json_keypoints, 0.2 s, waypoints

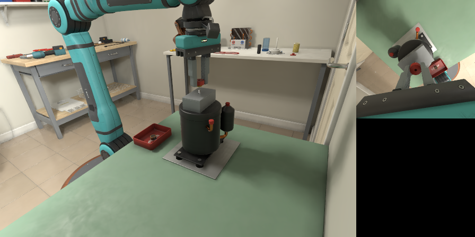R 492 -163 238, 0 0 -100, -72 -69 0, 26. Camera 572 -704 407, -24 86 -46, 97 23 -7
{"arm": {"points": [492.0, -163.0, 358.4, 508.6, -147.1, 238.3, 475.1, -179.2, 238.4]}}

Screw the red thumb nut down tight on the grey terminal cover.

{"arm": {"points": [493.3, -163.1, 354.4, 505.4, -151.5, 234.3, 480.4, -175.6, 234.5]}}
